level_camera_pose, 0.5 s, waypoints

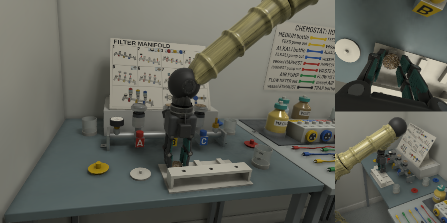R 52 325 572, 0 100 1, 97 0 25, 38. Camera 362, 2 29 96, 100 -8 0
R513581393500600501597500525038

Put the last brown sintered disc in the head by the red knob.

R504557402500600501597500523034
